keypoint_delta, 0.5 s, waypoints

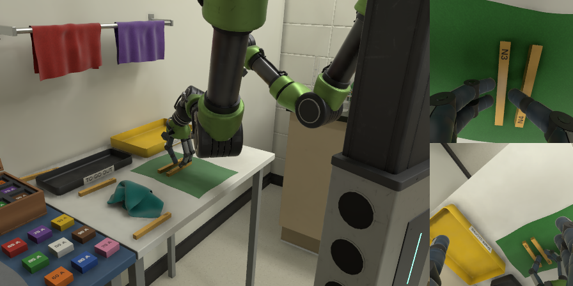R 26 347 1296, -15 98 10, 42 15 -90, 126, tips 0 -75 146, 12 74 147, -12 74 147. L -110 513 1122, 0 100 0, -83 0 56, 16, tips 0 17 145, 12 -16 147, -12 -16 146. Base. Camera 549, 1 37 93, 100 -2 0

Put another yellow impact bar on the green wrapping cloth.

R500500500t500500500i500500500m500500500 L500468467495499502503499497t500502500i500497500m500498500
